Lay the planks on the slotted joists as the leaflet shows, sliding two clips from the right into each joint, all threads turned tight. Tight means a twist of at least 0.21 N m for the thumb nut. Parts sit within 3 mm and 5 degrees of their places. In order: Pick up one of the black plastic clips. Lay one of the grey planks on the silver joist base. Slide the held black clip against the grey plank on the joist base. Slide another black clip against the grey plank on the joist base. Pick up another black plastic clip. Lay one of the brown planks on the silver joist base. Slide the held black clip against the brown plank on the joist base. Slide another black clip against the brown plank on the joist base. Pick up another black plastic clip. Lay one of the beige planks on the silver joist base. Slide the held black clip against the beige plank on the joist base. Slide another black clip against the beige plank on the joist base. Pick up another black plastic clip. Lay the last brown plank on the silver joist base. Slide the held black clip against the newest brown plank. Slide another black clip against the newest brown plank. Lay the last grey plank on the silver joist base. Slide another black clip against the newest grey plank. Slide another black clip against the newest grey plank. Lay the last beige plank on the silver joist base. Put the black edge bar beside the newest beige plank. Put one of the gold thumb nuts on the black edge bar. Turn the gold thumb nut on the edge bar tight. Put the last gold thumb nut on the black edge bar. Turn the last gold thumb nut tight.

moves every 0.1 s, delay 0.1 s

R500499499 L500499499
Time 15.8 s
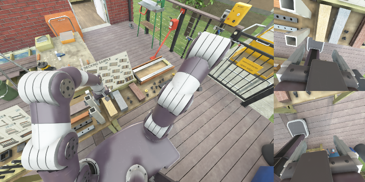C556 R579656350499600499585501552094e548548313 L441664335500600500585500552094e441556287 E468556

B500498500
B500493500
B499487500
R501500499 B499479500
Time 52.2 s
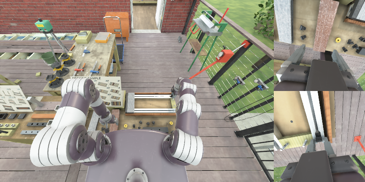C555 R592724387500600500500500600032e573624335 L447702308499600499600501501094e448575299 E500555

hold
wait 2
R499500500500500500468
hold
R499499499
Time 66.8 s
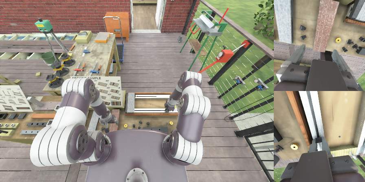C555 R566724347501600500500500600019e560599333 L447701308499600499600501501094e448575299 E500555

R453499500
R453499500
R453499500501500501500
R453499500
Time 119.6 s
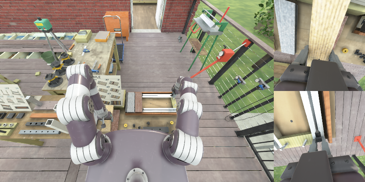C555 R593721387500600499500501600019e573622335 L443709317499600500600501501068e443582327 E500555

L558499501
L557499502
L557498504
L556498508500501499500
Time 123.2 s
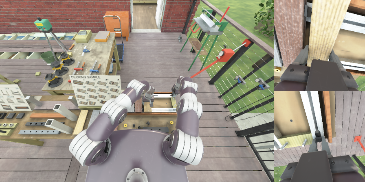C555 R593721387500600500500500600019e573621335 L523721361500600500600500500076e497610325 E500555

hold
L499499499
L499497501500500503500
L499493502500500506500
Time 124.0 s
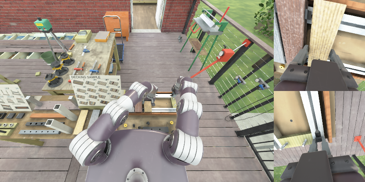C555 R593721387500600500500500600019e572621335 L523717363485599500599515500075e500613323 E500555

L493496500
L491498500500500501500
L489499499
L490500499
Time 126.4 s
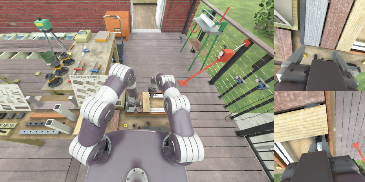C555 R535721386501600499500501600019e538612339 L487704338500600501600500501094e479578322 E500555

R492499499 L455500465499499500500
R497499499500500501510 L455500464
R500499499500500501509 L456500465
L455500466
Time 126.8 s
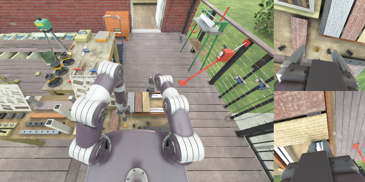C555 R533721386500600499500501600028e537613339 L469703324501600500600499501094e468576322 E500555

L455500465
L456500466500499502500
L464500471
L473501478
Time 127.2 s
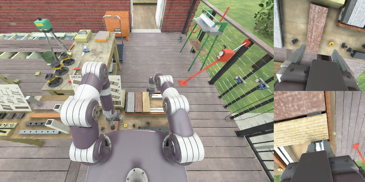C555 R533721387500600499500501600028e538613339 L452703311501600501600499502094e452577323 E500555

L486500488
L495500496
hold
Le499503511
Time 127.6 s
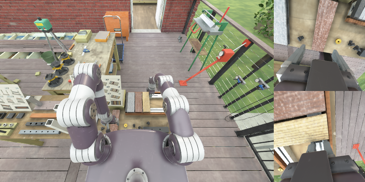C555 R533721387500600499500501600028e537613339 L448704308500600500600500502094e447578323 E500555

L500499500500500500500
L500500499
hold
hold
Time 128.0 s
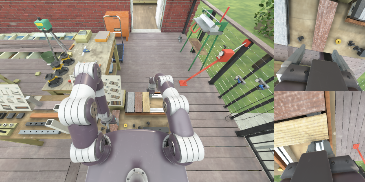C555 R533721387500600499500501600028e537613339 L448704308500600500600500502094e447578324 E500555

hold
hold
R500499499
R499499499
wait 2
R502493499 Le500499495
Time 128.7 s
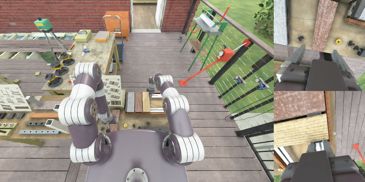C555 R533721387500600499500501600028e537613339 L448704308500600500600500502094e447578324 E500555

R505485498501500500518 L500499499
R506476495
R507472489500499500500
R513481475499497500500
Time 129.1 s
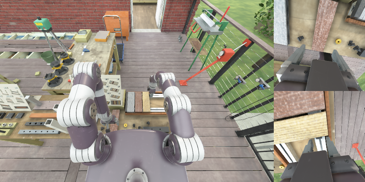C555 R534713386500600501499499600046e539602338 L448702308500600500600500502094e447577323 E500555

R520492461499496500500
R526499452500495500500
R528500449500494500500
R528500447499494499500
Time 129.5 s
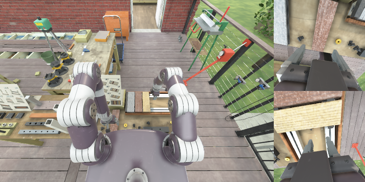C555 R543710370500600501493499600046e545591333 L448702308500600500600500502094e447577323 E500555

R528500447499494499500
R528500447499494500500
R528501447500494500500
R528501448500494500500
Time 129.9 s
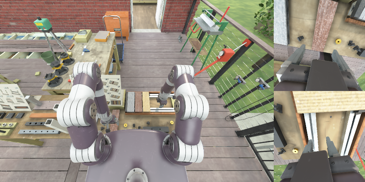C555 R554710349500600500485500599046e553585328 L448702308500600500600500502094e447577323 E500555

R528501448499494500500
R528500447499494500500
R527500447500494500500
R527500447500494500500
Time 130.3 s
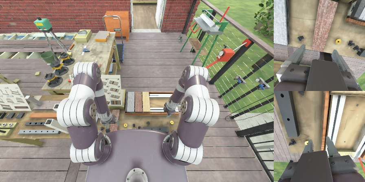C555 R565710327499600500476500597046e566583321 L448702308500600500600500502094e447577323 E500555

R528501448499495499500
R527502450499495499500
R525503454499495499500e540507476 Le500500499
R517510467500496499500
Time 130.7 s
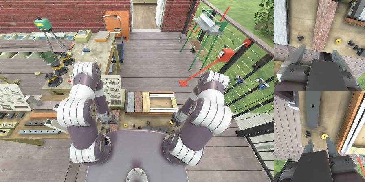C555 R576710307499600500469499595046e582584311 L448702308500600500600500502094e447577323 E500555

R509516482
R503513493
hold
hold
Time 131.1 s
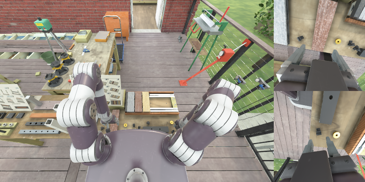C555 R579715300499600501467499594046e587589309 L448703308500600500600500502094e447577323 E500555

hold
R500499499
hold
hold
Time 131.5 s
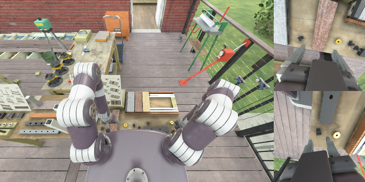C555 R580716300500600500467500594046e588589309 L448703308500600500600500502094e447577323 E500555

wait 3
R499499499
hold
hold
R497506499500500500484
R496514498
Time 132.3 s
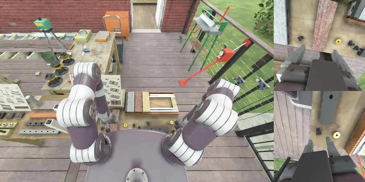C555 R579716300500600500467500594044e588590310 L448703308500600500600500502094e447577323 E500555

R496518498500501499500
R497517498
R498516499
R499514499
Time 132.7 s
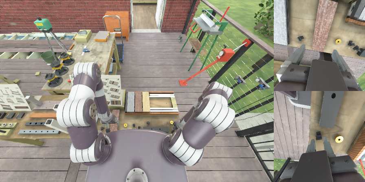C555 R578724300500600500467500595030e588599312 L448703308500600500600500502094e447577323 E500555

R499508499500500500500
hold
R500499499
R500499499500500500470
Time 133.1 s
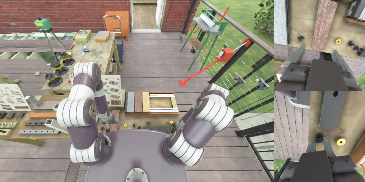C555 R578726300500600500467500595030e588601312 L448703308500600500600500502094e447577323 E500555

hold
hold
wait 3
R500486499
R500473500
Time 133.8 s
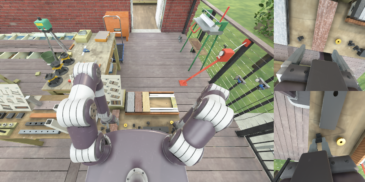C555 R578726300500600500467501595019e588599312 L448703308500600500600500502094e447577323 E500555

R501460505500501500500
R504456512500503500500
R510466528500506500500
R516482542500509501500
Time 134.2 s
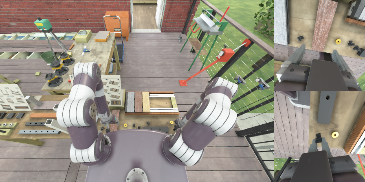C555 R580710304501600500470500595019e583582310 L448703308500600500600500502094e447577323 E500555

R519493552500510501500
R521497554500511501500
R522498554501511500500
R521499553501511499500
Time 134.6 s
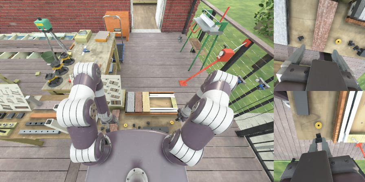C555 R588708325499600499485501599019e581582316 L448703308500600500600500502094e447577323 E500555

R519499549501510499500
R516501543501509500500
R511510528501506500500
R505519513
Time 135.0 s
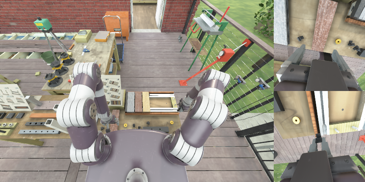C555 R596709344500600499499501600019e581588321 L448703308500600500600500502094e447577323 E500555

R501519503
R500513500
R499506499
hold
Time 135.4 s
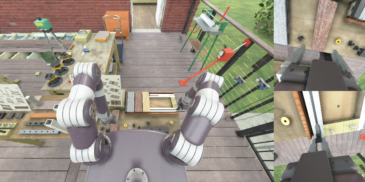C555 R596716346500600500499500600019e582594323 L448703308500600500600500502094e447577322 E500555

hold
hold
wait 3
R498501499
R496503499
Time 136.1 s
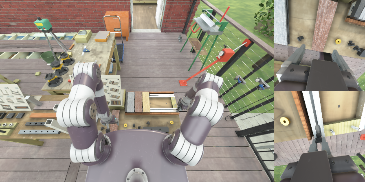C555 R596716346500600500499500600019e582594323 L448703308500600500600500502094e447577323 E500555

R495504499
R495504499
R495503500
R494503501
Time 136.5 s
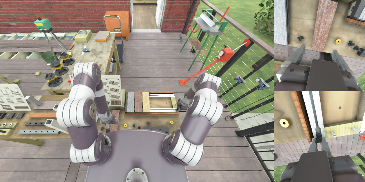C555 R595718346500600500499500600019e581595324 L448703308500600500600500502094e447577323 E500555

R493504501
R494505501
R496504500
R497504498
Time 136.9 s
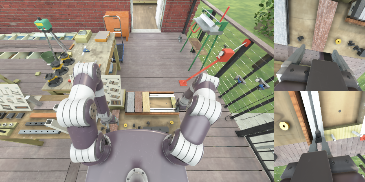C555 R592719347500600500500500600019e580597325 L448703308500600500600500502094e447577322 E500555

hold
hold
hold
R490501498
